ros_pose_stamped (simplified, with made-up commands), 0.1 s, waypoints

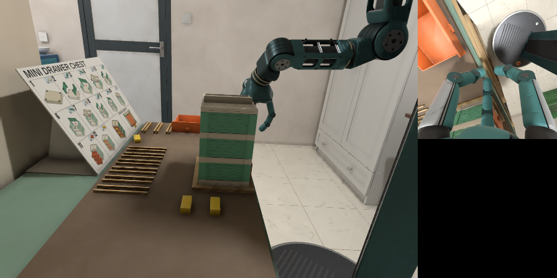R 310 106 89, 1 -10 -99, -97 26 -3, 18, tips 0 -14 153, 21 12 152, -12 7 152. Base. Camera -42 783 345, 57 -73 -38, -77 -63 5
pose: {position: {x: 0.3096, y: 0.1063, z: 0.0891}, orientation: {x: 0.607, y: -0.793, z: 0.042, w: 0.028}}
gripper: {position: 0.0183}
thumb: {thumb_x: 0.0000, thumb_y: -0.0140, thumb_z: 0.1528}
index: {index_x: 0.0210, index_y: 0.0121, index_z: 0.1520}
middle: {middle_x: -0.0123, middle_y: 0.0071, middle_z: 0.1523}
base: {forward: 0.0000, left: 0.0000, turn_left: 0.000}

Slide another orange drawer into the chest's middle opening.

pose: {position: {x: 0.3651, y: 0.0755, z: 0.0954}, orientation: {x: 0.617, y: -0.786, z: 0.022, w: -0.021}}
gripper: {position: 0.0192}
thumb: {thumb_x: 0.0000, thumb_y: -0.0142, thumb_z: 0.1529}
index: {index_x: 0.0213, index_y: 0.0123, index_z: 0.1515}
middle: {middle_x: -0.0131, middle_y: 0.0072, middle_z: 0.1520}
